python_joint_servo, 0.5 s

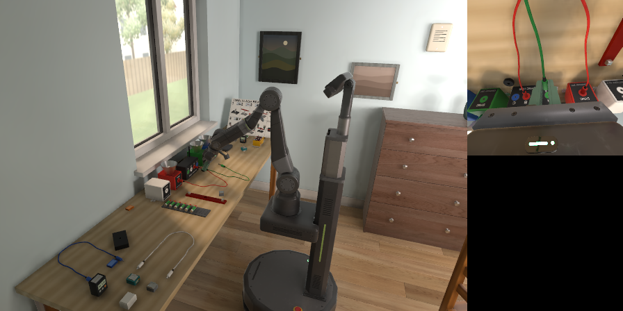R joints -8 22 103 -8 31 14, 543 -12 92, 42 -1 -91, 0 100 -1, 11. Torso joints 335. Base. Camera -174 1444 870, 32 -86 -40, -94 -35 1
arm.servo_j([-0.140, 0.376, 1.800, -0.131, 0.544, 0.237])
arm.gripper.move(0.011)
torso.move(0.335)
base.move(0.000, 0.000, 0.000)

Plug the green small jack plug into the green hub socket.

arm.servo_j([-0.135, 0.513, 1.707, -0.125, 0.484, 0.234])
arm.gripper.move(0.000)
